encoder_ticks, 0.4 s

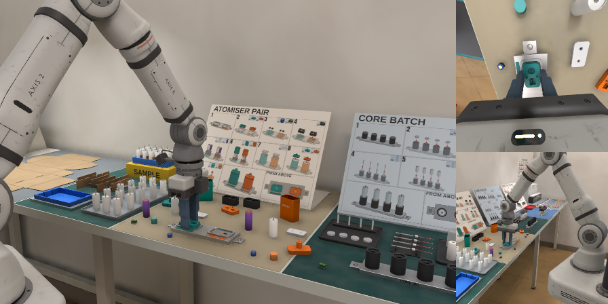R joints -6 30 114 1 36 77, 536 48 827, 0 1 -100, 95 31 0, 29. Torso joints 429. Base. Camera -61 -696 1208, 68 70 -21, 72 -70 0
1985,2386,3350,2056,2457,2924,29,429,0,0,2048

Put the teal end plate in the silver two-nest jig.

1985,2377,3348,2056,2467,2918,44,429,0,0,2048
